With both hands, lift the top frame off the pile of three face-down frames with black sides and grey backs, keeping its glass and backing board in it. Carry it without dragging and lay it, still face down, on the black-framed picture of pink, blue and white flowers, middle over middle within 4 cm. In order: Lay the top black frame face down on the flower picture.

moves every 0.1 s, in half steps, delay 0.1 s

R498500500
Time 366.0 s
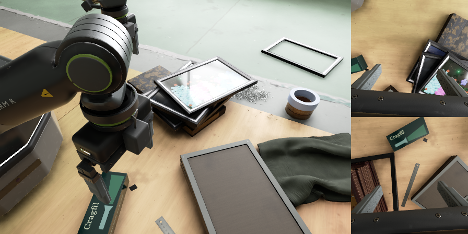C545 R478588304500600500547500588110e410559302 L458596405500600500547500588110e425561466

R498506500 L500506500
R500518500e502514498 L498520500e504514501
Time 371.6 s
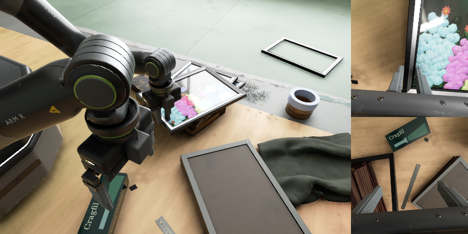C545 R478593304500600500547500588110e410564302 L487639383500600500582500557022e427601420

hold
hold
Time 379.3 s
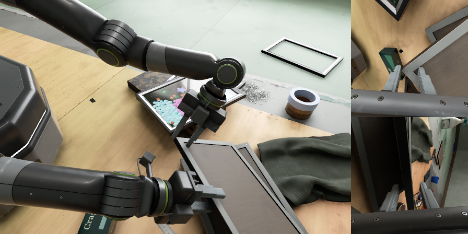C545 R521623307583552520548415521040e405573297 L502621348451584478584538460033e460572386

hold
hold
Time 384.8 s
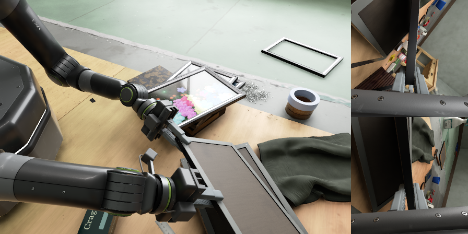C545 R521622308581555520550417523015e407570296 L506622344570524432551417523015e403611416

hold
hold
R500490502502502498500 L500492502501502496500
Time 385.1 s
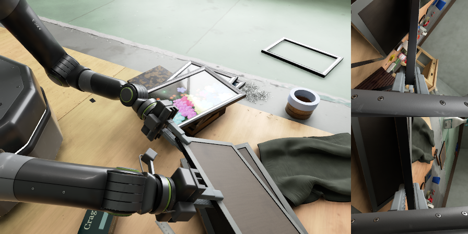C545 R521622308581555520550417523015e407570297 L506622344570524432551417523015e403611416

R497480505503504495500 L499482506503502495500
R495472511504502493500 L495472511506502493500
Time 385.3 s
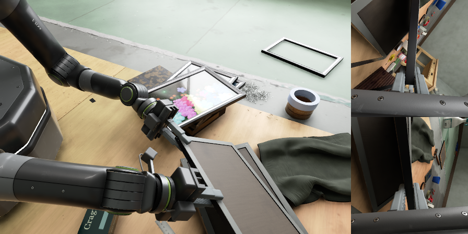C545 R521621308582554519550416521015e406571297 L506621344569524432551417523015e403611416

R493472515505500495500 L493472515506502493500
R491476514505498495500 L491476514506500493500
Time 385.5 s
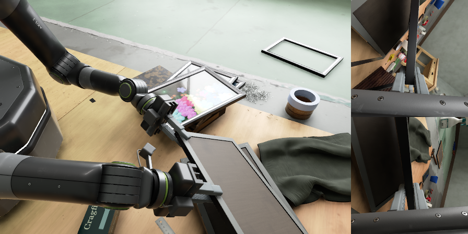C545 R520618309583552520549415520015e404575298 L505618345569524432550416521015e403611418

R491480512505496495500 L491482512506500493500
R494486507 L494490509
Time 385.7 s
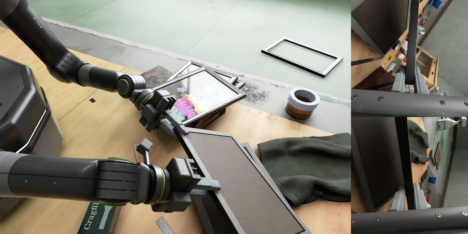C545 R519616311583551521548414519015e402578300 L504616347570524433548415520015e403610420

R497492503502498498500 L497496503
R500496500
